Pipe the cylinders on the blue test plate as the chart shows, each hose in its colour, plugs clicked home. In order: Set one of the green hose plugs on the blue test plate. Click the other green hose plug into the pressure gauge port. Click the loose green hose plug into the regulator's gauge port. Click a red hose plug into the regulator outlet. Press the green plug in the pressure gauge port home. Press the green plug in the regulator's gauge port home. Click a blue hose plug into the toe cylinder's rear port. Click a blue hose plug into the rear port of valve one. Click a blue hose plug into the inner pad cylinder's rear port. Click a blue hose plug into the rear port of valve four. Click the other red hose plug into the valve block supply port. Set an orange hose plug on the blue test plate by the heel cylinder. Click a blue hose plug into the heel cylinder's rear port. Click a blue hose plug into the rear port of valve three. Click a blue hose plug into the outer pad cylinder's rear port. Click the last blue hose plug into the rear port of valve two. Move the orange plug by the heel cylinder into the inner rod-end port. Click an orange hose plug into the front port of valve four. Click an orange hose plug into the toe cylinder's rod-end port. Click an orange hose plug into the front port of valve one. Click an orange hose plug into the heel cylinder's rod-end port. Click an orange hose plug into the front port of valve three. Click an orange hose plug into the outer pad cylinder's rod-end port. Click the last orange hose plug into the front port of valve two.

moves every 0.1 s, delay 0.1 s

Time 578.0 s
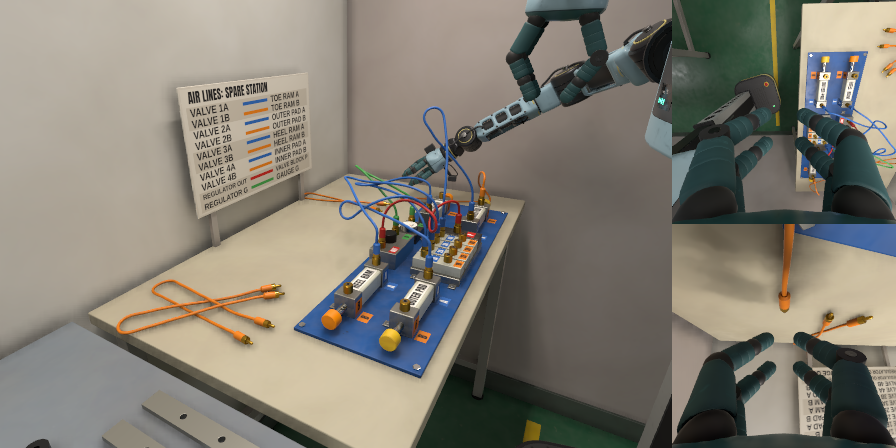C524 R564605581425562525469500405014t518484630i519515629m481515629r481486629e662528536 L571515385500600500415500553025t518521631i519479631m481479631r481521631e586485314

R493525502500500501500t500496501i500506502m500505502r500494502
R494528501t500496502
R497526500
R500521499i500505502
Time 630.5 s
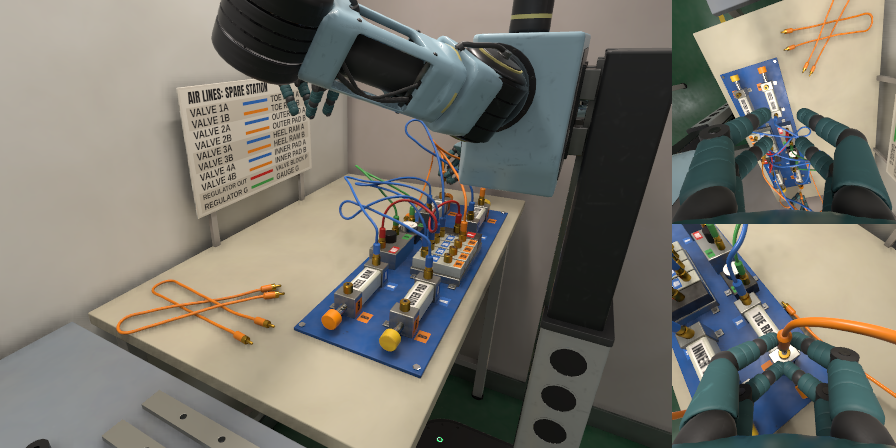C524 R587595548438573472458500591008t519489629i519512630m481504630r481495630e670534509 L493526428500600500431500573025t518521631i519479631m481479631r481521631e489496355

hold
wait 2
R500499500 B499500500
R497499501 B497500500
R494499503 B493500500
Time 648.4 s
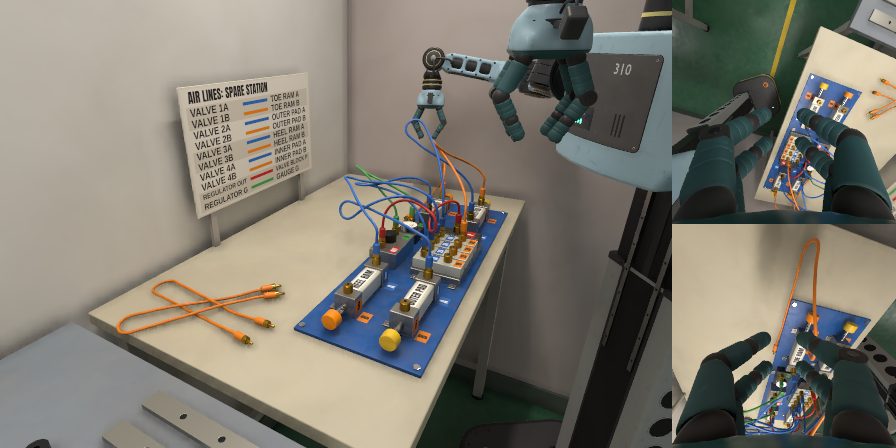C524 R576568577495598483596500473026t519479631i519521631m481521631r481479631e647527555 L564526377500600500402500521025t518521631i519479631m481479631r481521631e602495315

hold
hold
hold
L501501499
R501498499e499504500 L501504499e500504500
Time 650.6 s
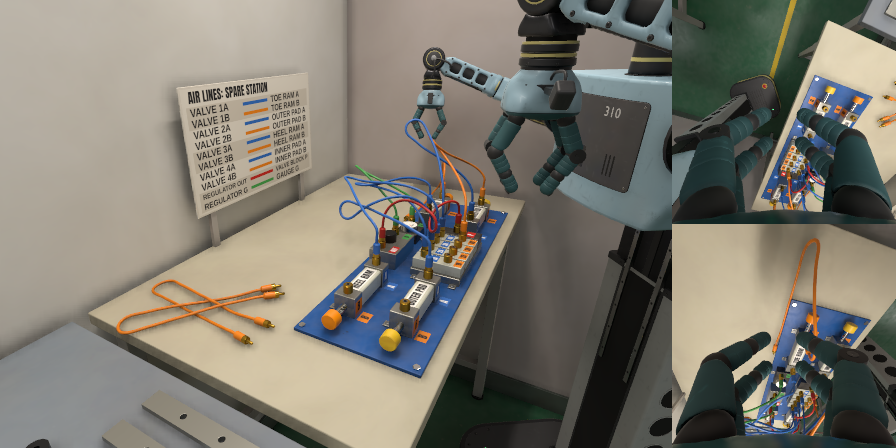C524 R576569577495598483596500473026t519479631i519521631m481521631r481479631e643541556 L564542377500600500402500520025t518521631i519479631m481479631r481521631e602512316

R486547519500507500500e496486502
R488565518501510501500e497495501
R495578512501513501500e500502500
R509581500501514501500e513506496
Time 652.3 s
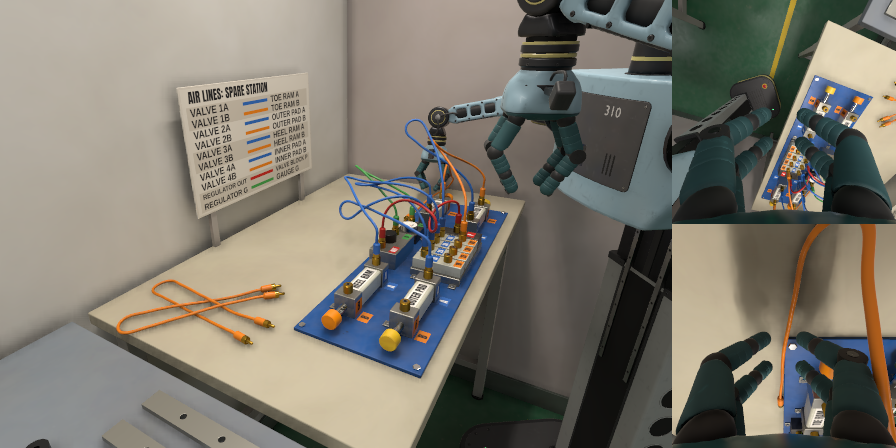C524 R582611577492599485587500451025t519479631i519521631m481521631r481479631e653539553 L564542377500600500402500520025t518521631i519479631m481479631r481521631e603512315

R506514498
R505517497
R502516497
R501512497e499505500
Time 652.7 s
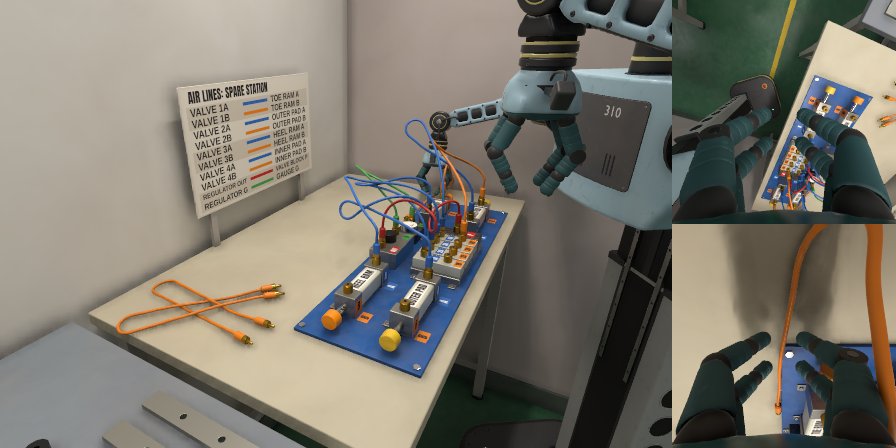C524 R583616577492598485587500451025t519479631i519521631m481521631r481479631e654540553 L564542377500600500402500520025t518521631i519479631m481479631r481521631e603512315

R500507498
R501504499
R501501499
hold
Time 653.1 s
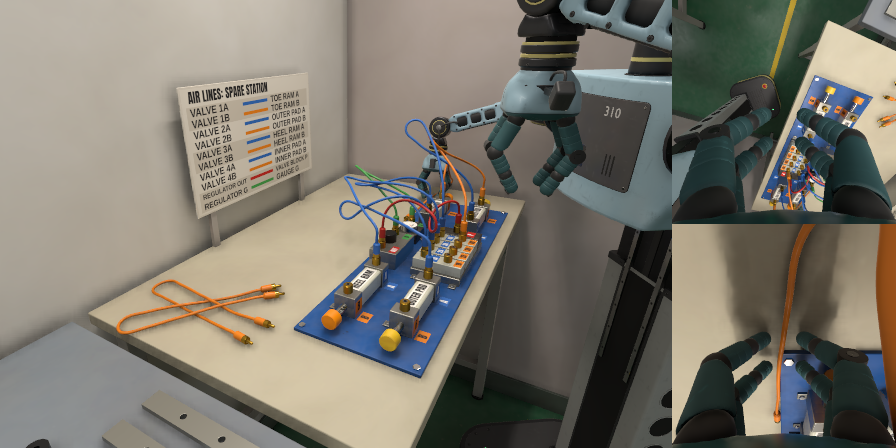C524 R583619576492599485587500451025t519479631i519521631m481521631r481479631e653541553 L564542377500600500402500520025t518521631i519479631m481479631r481521631e603512315

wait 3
R501500499t500504500i500495500m500495500r500506500
R500500499
Rt500504500i500495500m500495500r500506500
Rt500504500i500495500m500495500r500506500
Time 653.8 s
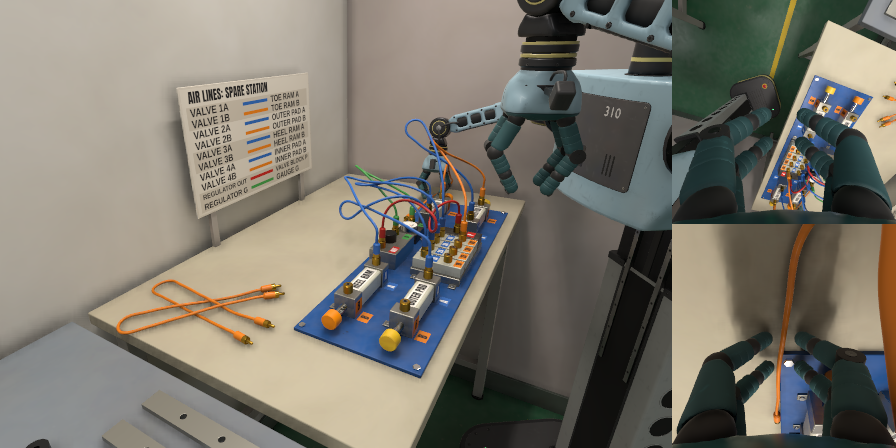C524 R583619576492599485587500451020t519482631i519518631m481518631r481482631e653541553 L564542377500600500402500520025t518521631i519479631m481479631r481521631e603512315

R501500499t500504500i500495500m500495500r500506500
Rt500504500i500495500m500494500r500506500
Rt500504500i500495500m500494500r500506500
Rt500504500i500495500m500494499r500506499
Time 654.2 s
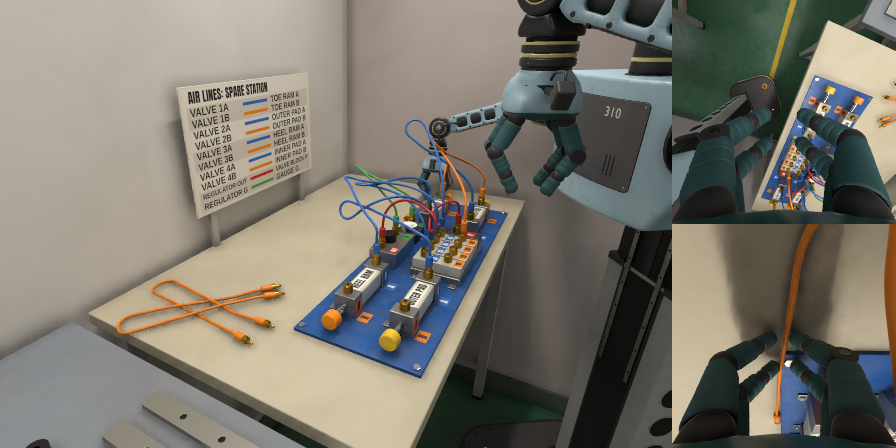C524 R583619576492599485587500451010t519486631i519512631m481514632r481488632e653541553 L564542377500600500402500520025t518521631i519479631m481479631r481521631e602512316

Rt500504500i500495500m500493499r500507499
Rt500504500i500495500m500493499r500508499
Rt500505500i500494500m500498500r500508499
Rt500506500i500493499m500498499r500504498
Rt500503499i500497498m500496498r500506497
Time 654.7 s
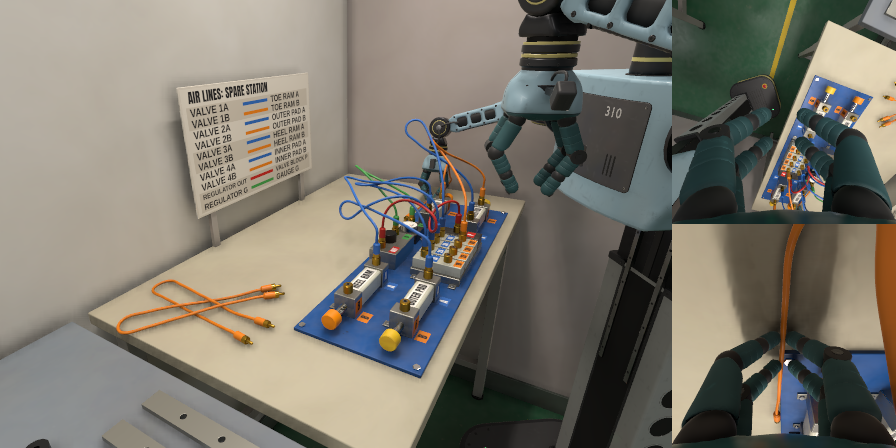C524 R583619576492598485587500451004t519489632i519509632m481512632r481489633e653541553 L564542377500600500402500520025t518521631i519479631m481479631r481521631e603512315

Rt500516492i500477487m500476488r500526486
R500499500t500527483i500461471m500460473r500542470
R498497501t500535475i500452456m500451458r500549455
R493492504
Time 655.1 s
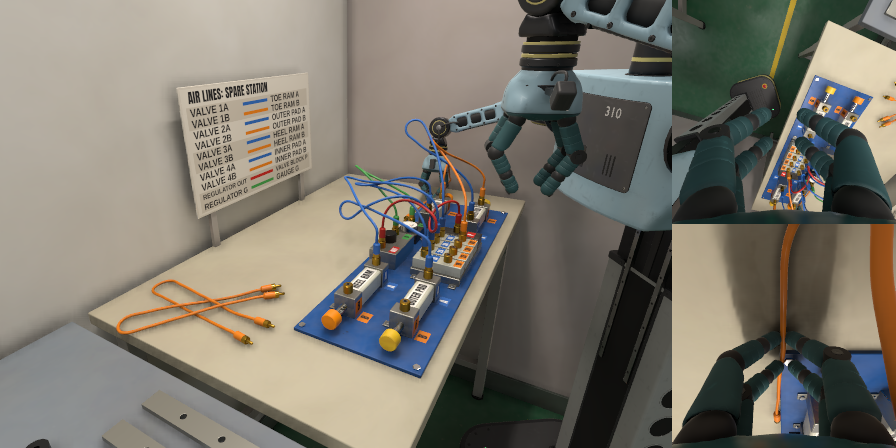C524 R583619576492598485587500451002t519490632i519508632m481512632r481493632e653541553 L564542377500600500402500520025t518521631i519479631m481479631r481521631e603512315

R487489508500501501500t500534475m500451457
R473488517500503501500r500542458
R462491525500506501500i500454457m500450455r500535464
R454497531501508500500t500532478i500455461m500451459r500533468
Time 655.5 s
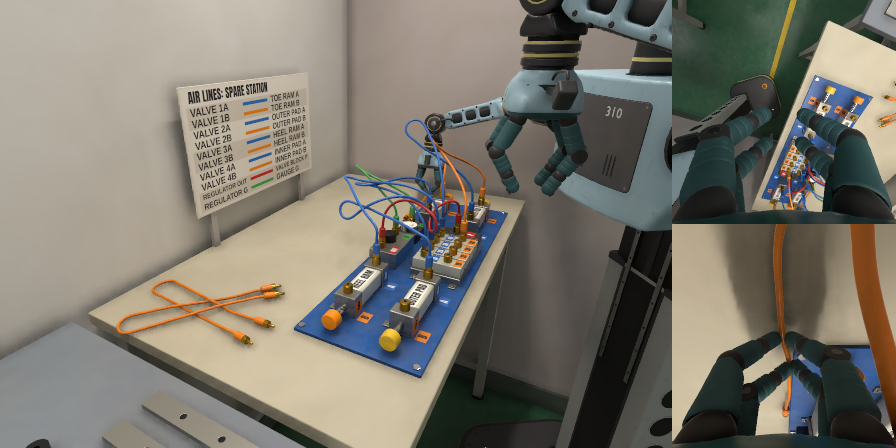C524 R578616580491598485586500449001t519490632i519508632m481514633r481503628e649540555 L565542377500600500402500520025t518521631i519479631m481479631r481521631e603512316

R451500533501510500500t500533477i500455460m500451458r500534467
R451503533501511500500t500534475i500454457m500450455r500535464
R454503532501510501500
R461502527502507501500
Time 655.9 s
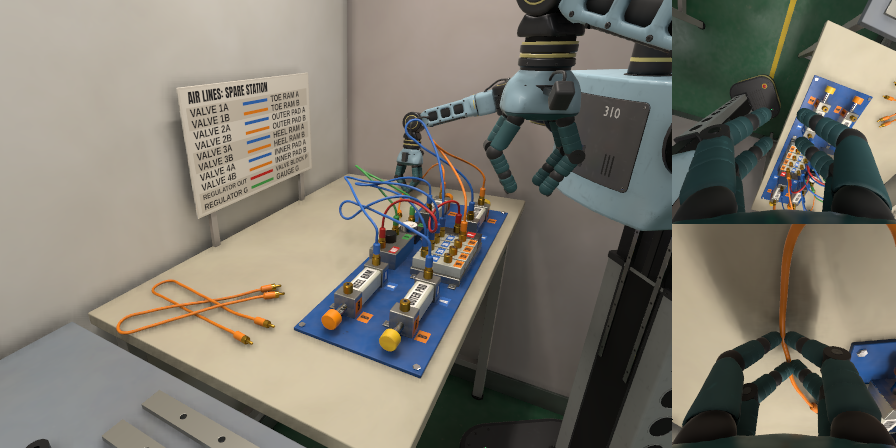C524 R561617591490598485580499440001t519491632i519508632m481513633r481503628e630539559 L564542377500600500402500520025t518521631i519479631m481479631r481521631e603512315

R470500521502505501500
R480500514
R489499509
R494499504t500530480i500458466m500454464r500531472
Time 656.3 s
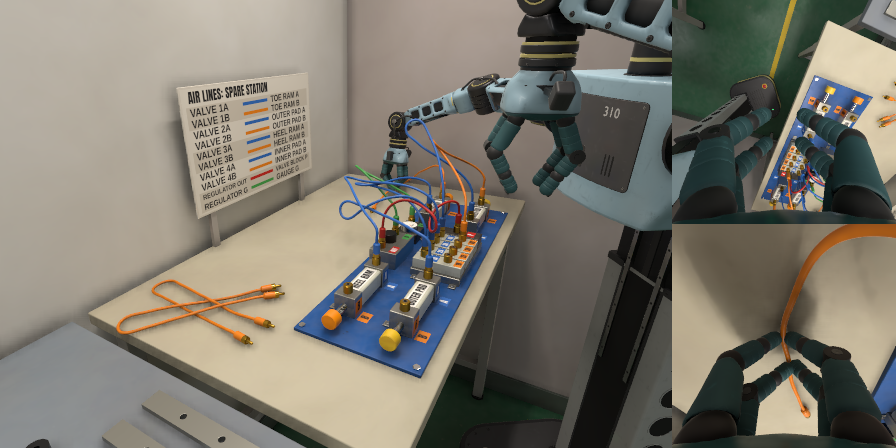C524 R551618597489598486577499436001t519491632i519508632m481513633r481503628e613537558 L564542377500600500402500520025t518521631i519479631m481479631r481521631e603512315

Rt500525485i500464475m500460473r500525480
R500499500t500520490i500471483m500467481r500518488
Rt500519491i500472484m500469483r500517489
hold
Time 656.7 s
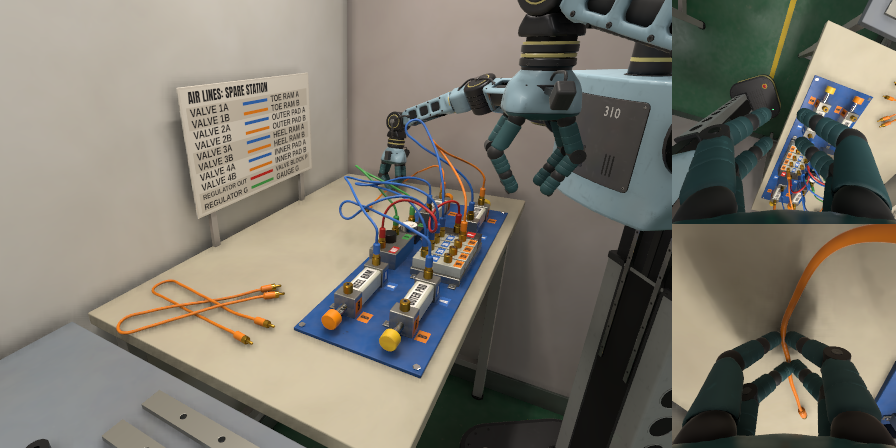C524 R550618598489598487577500436002t519490632i519508632m481514633r481502628e610536557 L564542377500600500402500520025t518521631i519479631m481479631r481521631e603512315

Rt500519490
Ri500472484m500469483r500517489
Rt500512494i500481490m500477488r500508494
Rt500499498i500498497m500494495r500491501
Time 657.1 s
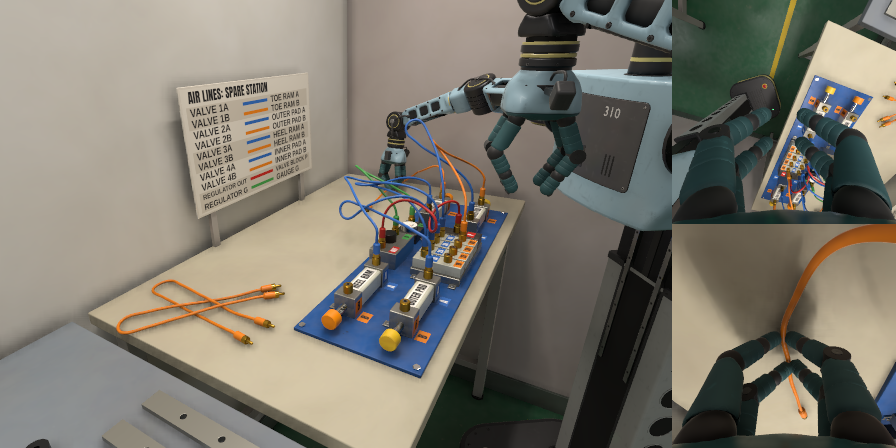C524 R550618598489598487577500436002t519490632i519509632m481514634r481502629e610536557 L564542377500600500402500520025t518521631i519479631m481479631r481521631e603512315

Rt500490499i500511499m500506497r500479502
Rt500489500i500513499m500511499r500478502
Rt500489500i500515500m500511501r500484502
Rt500496500i500507500
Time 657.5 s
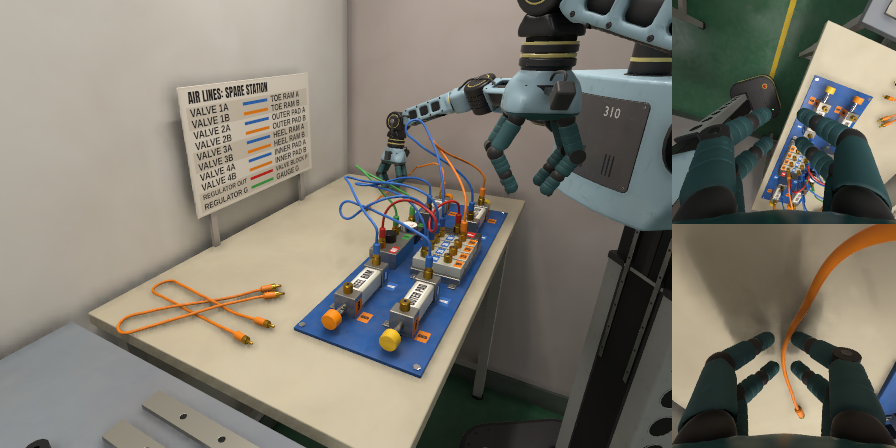C524 R550618598489598487577500436020t519481631i519517631m481517631r481484631e610536557 L564542377500600500402500520025t518521631i519479631m481479631r481521631e603512315

Ri500502500m500502500
Rr500499500
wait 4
R501497499
R501494499
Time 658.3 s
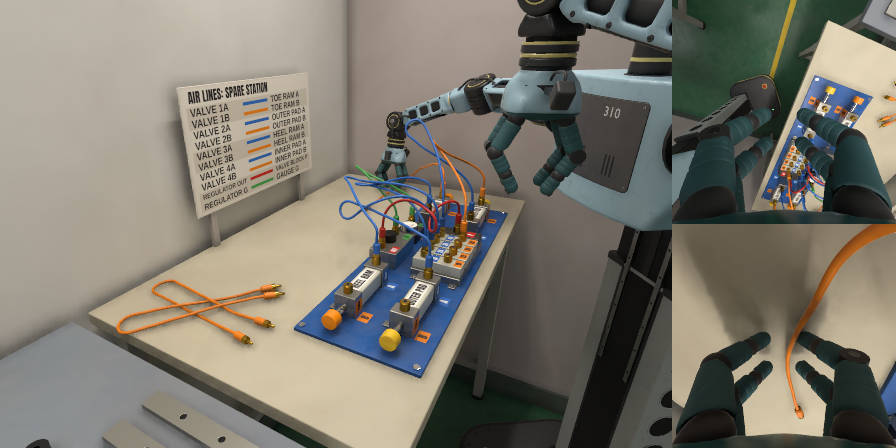C524 R550618598489598487577500436027t519479631i519522631m481521631r481479631e610536557 L564542377500600500402500520025t518521631i519479631m481479631r481521631e603512315

R502487500
R503478501
R504466501
R504457502
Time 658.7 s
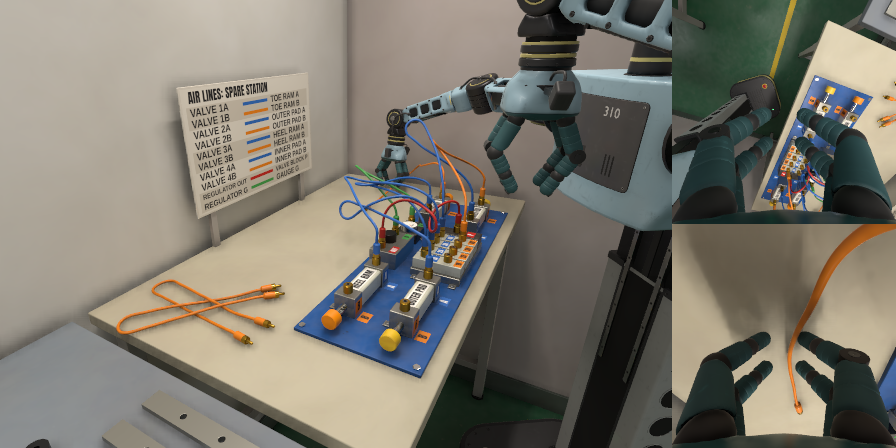C524 R551614599489598487577500436027t519479631i519522631m481521631r481479631e612536558 L564542377500600500402500520025t518521631i519479631m481479631r481521631e603512315

R504460501
R503470501
R502482500
hold
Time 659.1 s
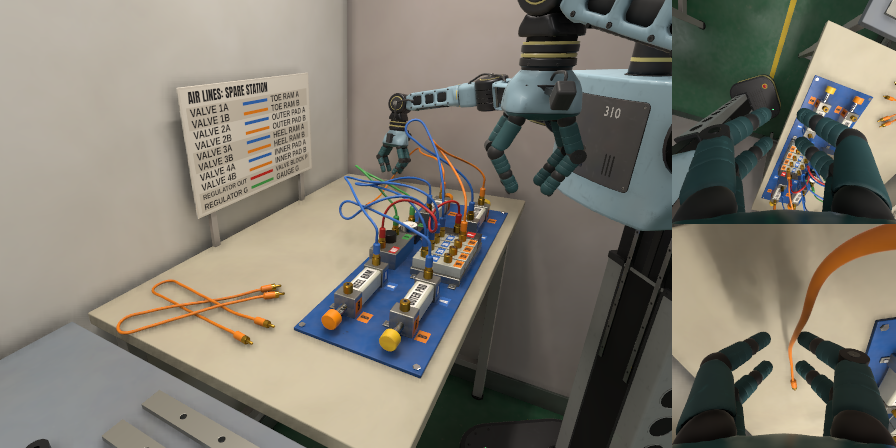C524 R551602599488598487577501436027t519479631i519522631m481521631r481479631e617536559 L564542377500600500402500520025t518521631i519479631m481479631r481521631e603512315

hold
hold
hold
hold
